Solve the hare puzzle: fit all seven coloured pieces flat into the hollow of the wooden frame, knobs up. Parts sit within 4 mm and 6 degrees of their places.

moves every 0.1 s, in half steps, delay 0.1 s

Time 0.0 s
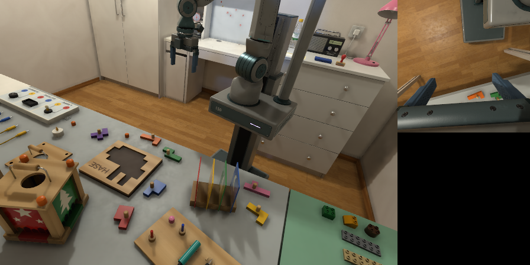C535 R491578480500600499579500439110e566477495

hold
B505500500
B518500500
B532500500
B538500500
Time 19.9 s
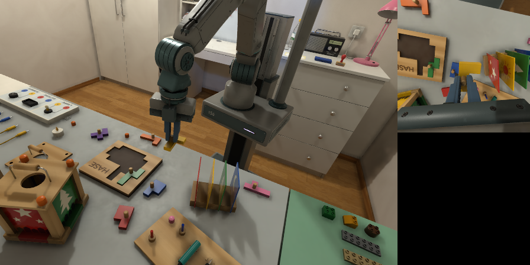C535 R486594373500600500600500498011e535492432

R401506534500420500500
R401506534500420500500
R401508534500420500500
R401514534500420500500
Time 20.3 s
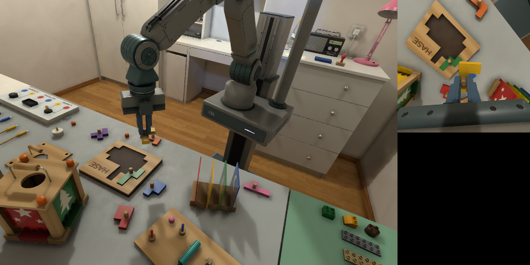C535 R465596380500600500585500553011e521496434

R401526534500422500500
R405540532500424500500
R419564528500434500500
R439582523499448502500
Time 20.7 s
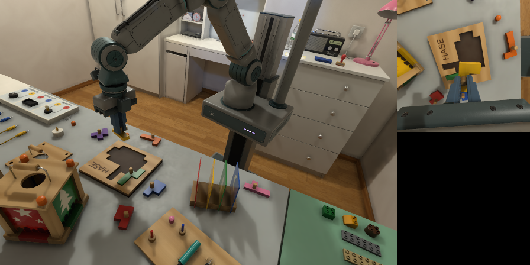C535 R446604387500600500545499589011e505505436

R462588513499468502500
R481578505500482500500e468540485
R493560502e482530484
R500540500
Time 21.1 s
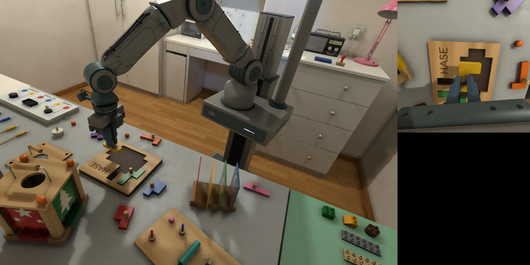C535 R440621389500600500530500595011e497514434

R502520501
hold
hold
R500500500
R500502500
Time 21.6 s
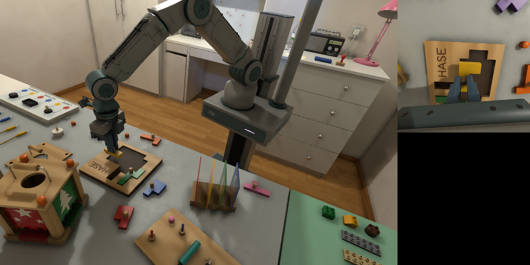C535 R440624389500600500530500595011e497515433

R503508500500498500500
R506516499
R506522499
R503524500
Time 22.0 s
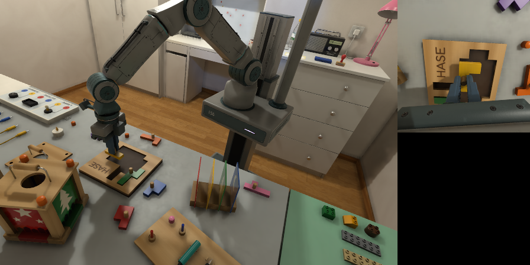C535 R441627389500600500529500596011e496516432

R500522500
R500518500
R500516500
R500516500
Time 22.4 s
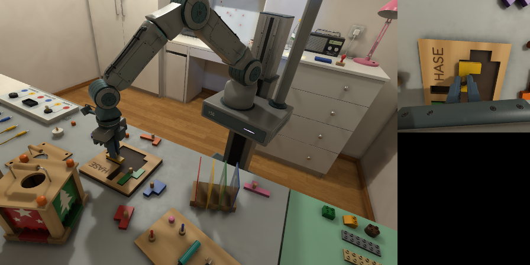C535 R441631389500600500529500596011e495518431

R497514500
R497512500
hold
hold
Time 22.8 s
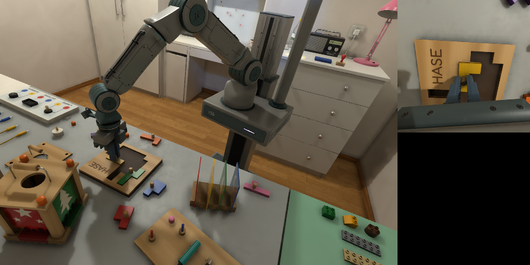C535 R441633389500600500529500596011e494520431

hold
R500500500500500500510
hold
hold
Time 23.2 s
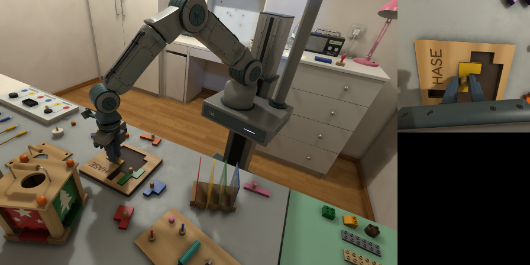C535 R441633389500600500529500596021e494520431

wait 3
R500484500
R502468501500500500519
R514458511
R530460526500502500500
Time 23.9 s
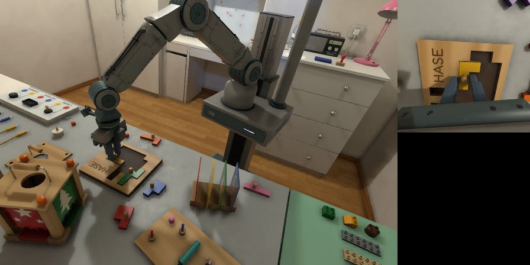C535 R441629389500600500529500596040e496516433

R557468548500504500500
R580478563500506500500
R599484568500508500500
R606488566500508500500
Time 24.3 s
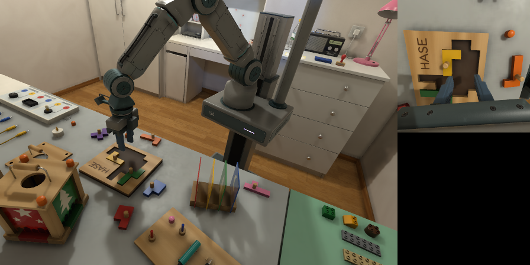C535 R454623400500600500532500595040e506502440

R611492563501508498500e564444528
R613496557501508498500e565450524
R619498546500508500500e565456521
R622498536500510500500e565462518
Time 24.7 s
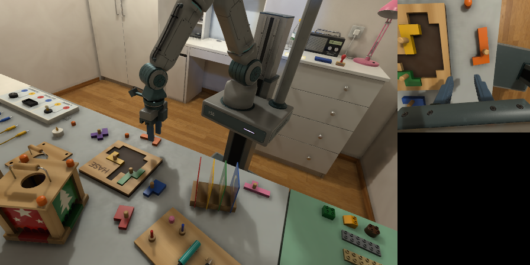C535 R478622413499600500538500592040e520491446

R626498521501510498500e565468511
R627500507501510498500e566476504
R627500491501510498500e565482498
R624500476501510498500e563488491
